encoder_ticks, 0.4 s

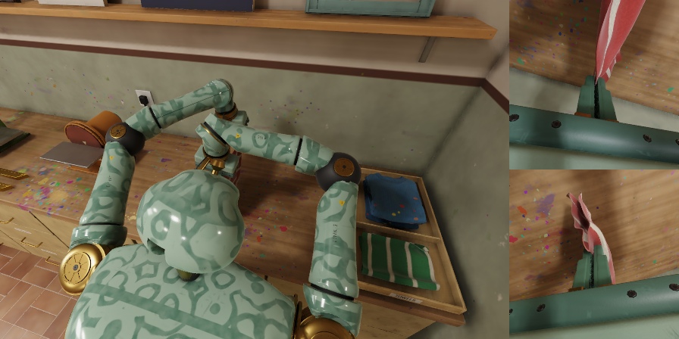R joints 132 2 -85 91 -105 104 -120, 436 97 222, 18 17 -97, 0 99 17, 2. L joints 131 20 -101 66 140 -99 -103, 645 104 226, 25 -14 -96, 1 99 -14, 3. Torso joints 218. Base. Camera -17 -161 738, 70 22 -68, 28 -96 -1
3544,2072,1085,3081,853,3230,678,2,3540,2270,896,2803,3640,916,879,3,218,0,0,2048

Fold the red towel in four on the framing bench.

3524,2136,1079,3163,844,3215,699,0,3532,2222,878,2790,3630,945,894,0,218,0,0,2048
